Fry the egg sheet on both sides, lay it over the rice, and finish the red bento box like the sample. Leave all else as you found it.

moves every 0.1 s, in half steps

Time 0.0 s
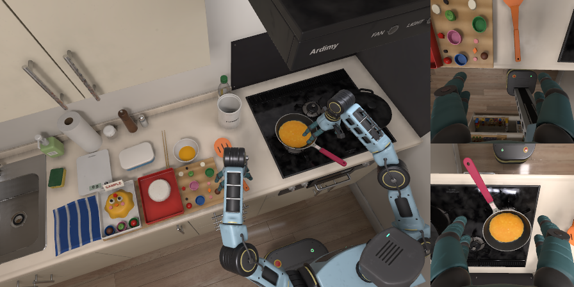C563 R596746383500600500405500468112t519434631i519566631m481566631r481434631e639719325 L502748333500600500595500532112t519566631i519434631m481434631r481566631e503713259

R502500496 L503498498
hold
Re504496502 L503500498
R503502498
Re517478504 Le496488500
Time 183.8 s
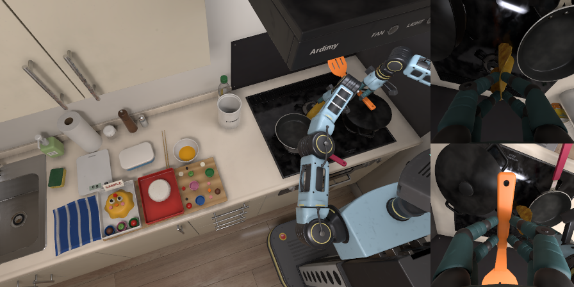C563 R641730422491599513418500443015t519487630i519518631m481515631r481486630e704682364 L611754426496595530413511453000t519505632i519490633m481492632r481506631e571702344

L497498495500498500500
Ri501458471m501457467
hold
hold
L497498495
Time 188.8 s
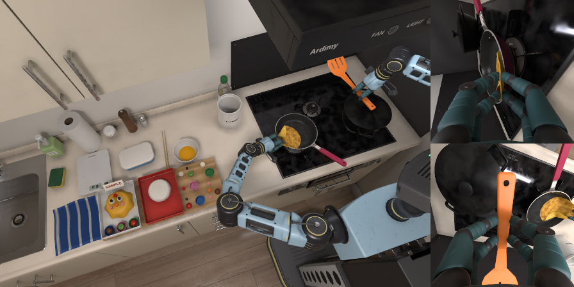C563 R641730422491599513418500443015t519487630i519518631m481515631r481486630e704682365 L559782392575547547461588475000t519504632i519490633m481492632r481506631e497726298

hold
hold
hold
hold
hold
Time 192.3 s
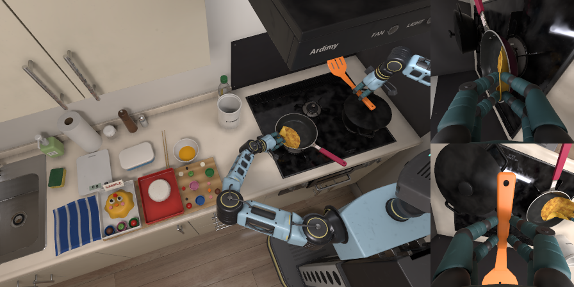C563 R641730422491599513418500443015t519487630i519518631m481515631r481486631e704682365 L559778392571554545454584471000t519504632i519491633m481492632r481506631e497720300

L522408517467508553500
L525396525459512567500
L529390532454516578500
L535388537451518581500
L552394539458520577500
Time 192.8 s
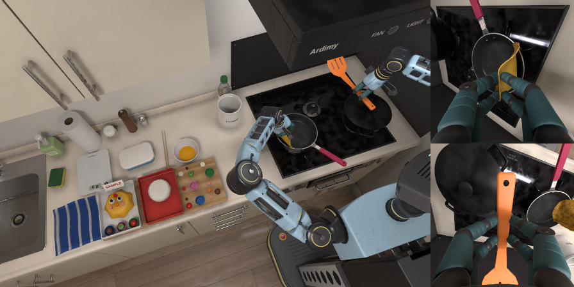C563 R641730422491599513418500443015t519487630i519518631m481515631r481486631e704682365 L564758397539591517420542458000t519504632i519491633m481492632r481506631e512693319

L571404539465522569500
L592428535480524552500
L605454534493524535500
L613476532505524520500
L613490532511524510500
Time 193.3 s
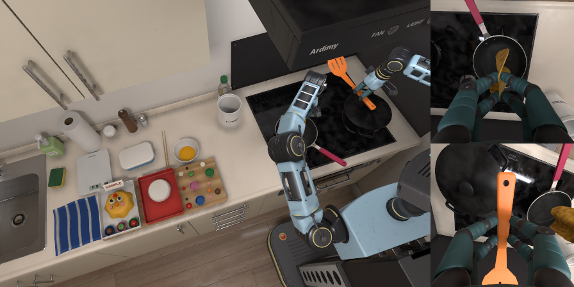C563 R641730422491599513418500443015t519487630i519518631m481515631r481486631e704682364 L579744405505600500406505467000t519504632i519491633m481492632r481506631e545685336

L610498531512522504500
L609502529512518497500
L607508526511514491500
L602516522509510485500
L590530517508506483500
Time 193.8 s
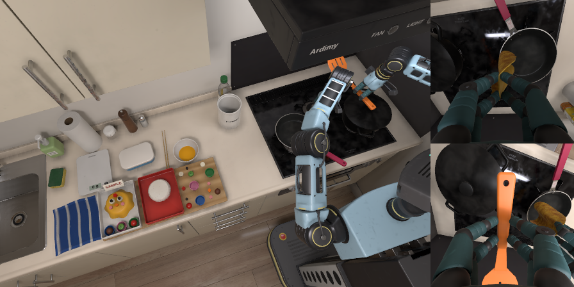C563 R641730422491599513418500443015t519487630i519518631m481515631r481486631e704682364 L605744413505600508402507482000t519504632i519491633m481492632r481506631e564691341

L576542512505502485500
L547550508
L522548501501500497500
L503532498
hold
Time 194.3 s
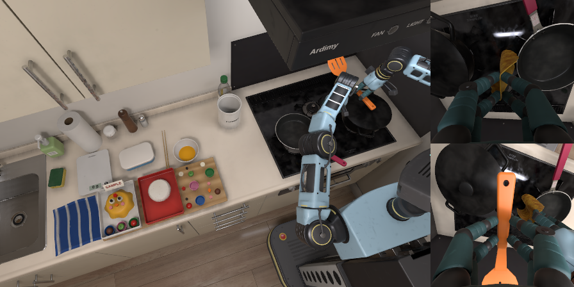C563 R641730422491599513418500443015t519487630i519518631m481515631r481486631e704682364 L616753415511599509402512483000t519504632i519491633m481492632r481506631e571698343

hold
hold
hold
hold
hold
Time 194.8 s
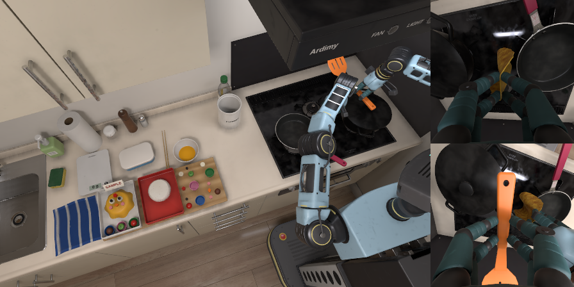C563 R641730422491599513418500443015t519487630i519518631m481515631r481486631e704682364 L615754415511599509402512483000t519504632i519491633m481492632r481506631e570698343

L497498495
L494498494
hold
hold
Rt499527485i501458470m501457468r501540471
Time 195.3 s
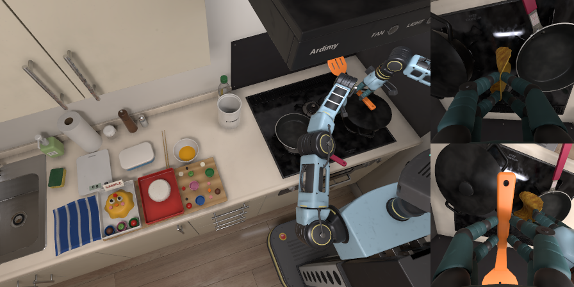C563 R641730422491599513418500443015t519487630i519518631m481515631r481486631e704682364 L615754415511599509402512483000t519504632i519491633m481492632r481506631e570697343

hold
hold
hold
hold
hold
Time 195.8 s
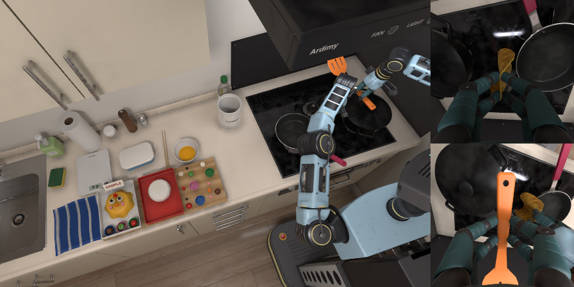C563 R641730422491599513418500443015t518487630i519518631m481515631r481486631e704682364 L615754415511599509402512483000t519504632i519491633m481492632r481506631e570697343

hold
hold
hold
hold
hold
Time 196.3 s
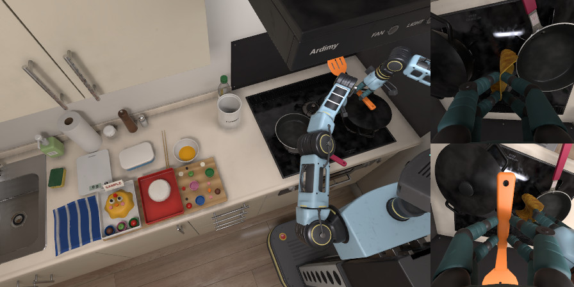C563 R641730422491599513418500443015t518487630i519518631m481515631r481486631e704682364 L615754415511599509402512483000t519504632i519491633m481492632r481506631e570697343

hold
hold
hold
hold
hold
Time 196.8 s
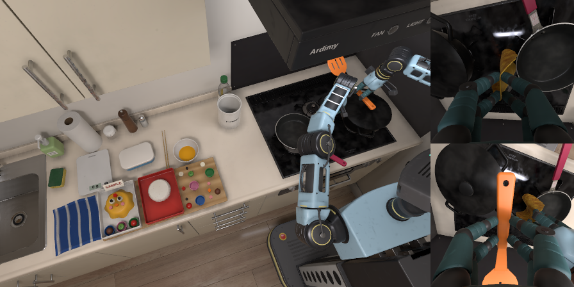C563 R641730422491599513418500443015t518487630i519518631m481515631r481486631e704682364 L615754415511599509402512483000t519504632i519491633m481492632r481506631e570697343

hold
hold
hold
hold
hold
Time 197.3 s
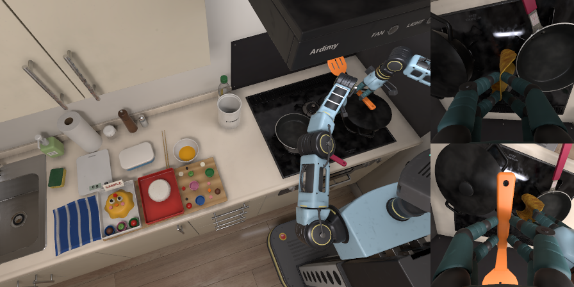C563 R641730422491599513418500443015t518487630i519518631m481515631r481486631e704682364 L615754415511599509402512483000t519504632i519491633m481492632r481506631e570697343

hold
hold
hold
hold
hold
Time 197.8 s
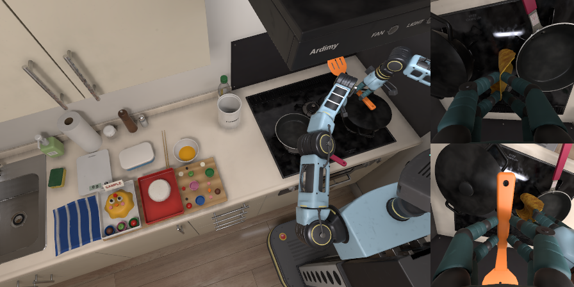C563 R641730422491599513418500443015t518487630i519518631m481515631r481486631e704682364 L615754415511599509402512483000t519504632i519491633m481492632r481506631e570697343

hold
hold
hold
hold
hold
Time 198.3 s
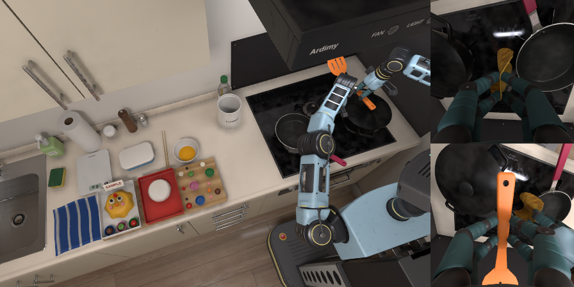C563 R641730422491599513418500443015t518487630i519518631m481515631r481486631e704682364 L615754415511599509402512483000t519504632i519491633m481492632r481506631e570697343

hold
hold
hold
hold
hold
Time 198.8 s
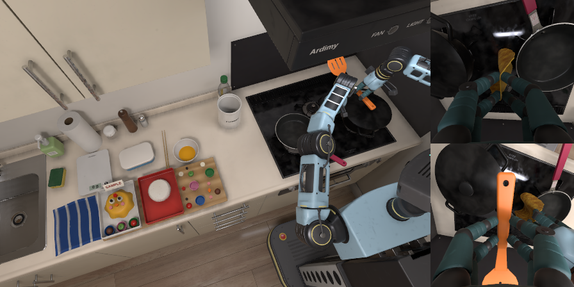C563 R641730422491599513418500443015t518487630i519518631m481515631r481486631e704682364 L615754415511599509402512483000t519504632i519491633m481492632r481506631e570697343

hold
hold
hold
hold
hold
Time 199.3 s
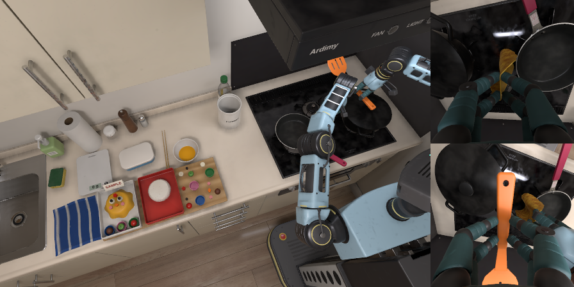C563 R641730422491599513418500443015t518487630i519518631m481515631r481486631e704682364 L615754415511599509402512483000t519504632i519491633m481492632r481506631e570697343

hold
hold
hold
hold
hold
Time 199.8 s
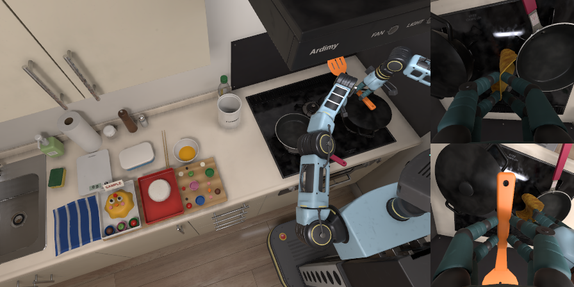C563 R641730422491599513418500443015t518487630i519518631m481515631r481486631e704682364 L615754415511599509402512483000t519504632i519491633m481492632r481506631e570697343

hold
L494500494501484497500
L486502492500466496500
L473506491499444494500
L462510488499432494500
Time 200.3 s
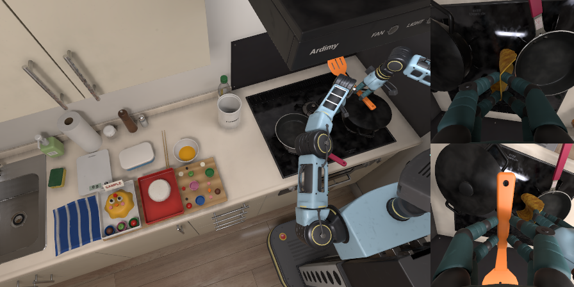C563 R641730422491599513418500443015t518487630i519518631m481515631r481486631e704682365 L613755415511599511407514467000t519504632i519491633m481492632r481506631e566696343

L447516483498436497500e457470491
L437520482498448501500
L430528482498466501500
L430534482499482498500
L430540482502494492500
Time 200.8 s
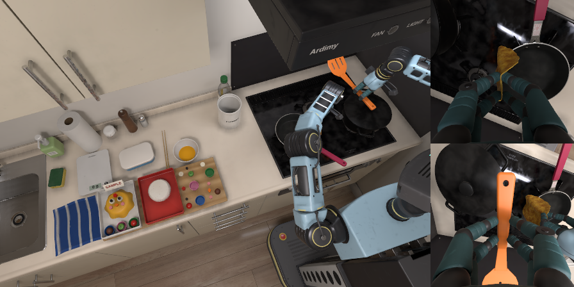C563 R641730422491599513418500443015t518487630i519518631m481515631r481486631e704682364 L601760412508599513424515436000t519504632i519491633m481492632r481506631e555690341

L432544481504502488500
L434546480507508484500
L435546481507512481500
L435546481509516476500
L433544482508520471500
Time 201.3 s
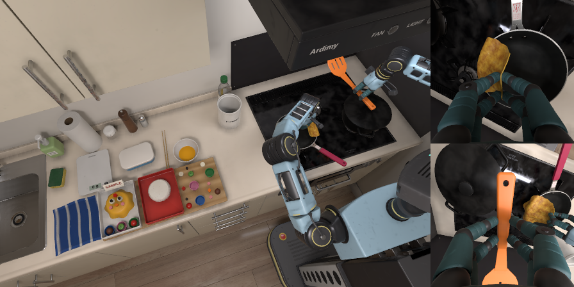C563 R641730422491599513418500443015t518487630i519518631m481515631r481486631e704682364 L587770409521596517424527441000t519504632i519491633m481492632r481506631e537692337

L432542481510526466500
L430538482509532461500
L431534484512534458500
L431530484514534454500
L431522484520532452500
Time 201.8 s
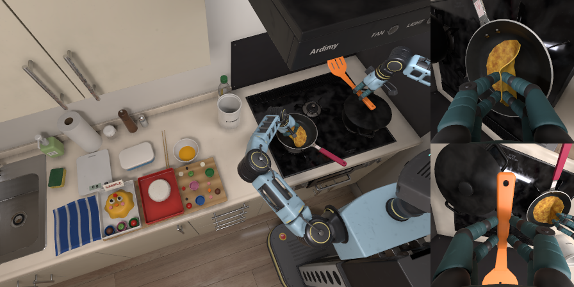C563 R641730422491599513418500443015t518487630i519518631m481515631r481486631e704682364 L573778405551584516424553462000t519504632i519491633m481492632r481506631e517708329

L434516484525528452500
L437510485527524453500
L441508484526518454500
L447508486520512460500
L454510486515508467500
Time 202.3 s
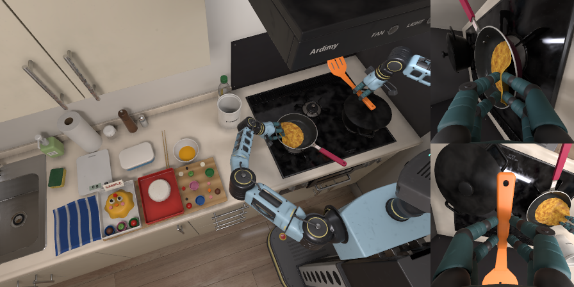C563 R641730422491599513418500443015t518487630i519518631m481515631r481486631e704682364 L560780403579559518443581485000t519504632i519491633m481492632r481506631e509725319

L465510489510504475500
L473510491507502481500
L485506495503500489500
hold
L501498497
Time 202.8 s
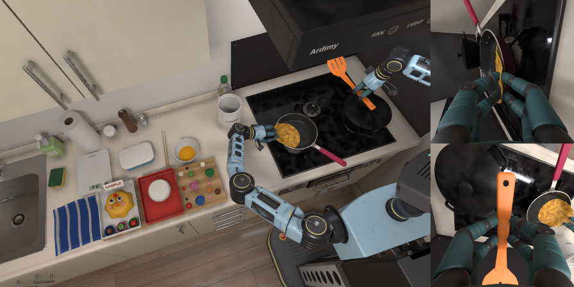C563 R641730422491599513418500443015t518487630i519518631m481515631r481486631e704682364 L554782401586547519454588490000t518504632i519491633m481492632r481506631e509731318

hold
hold
hold
hold
hold
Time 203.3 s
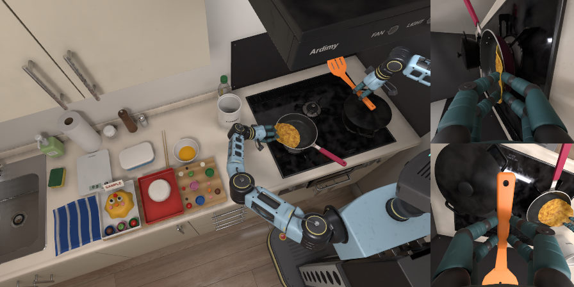C563 R641730422491599513418500443015t518487630i519518631m481515631r481486631e704682364 L554782401586547519454588490000t519504632i519491633m481492632r481506631e509731318

L504498500
hold
hold
hold
hold
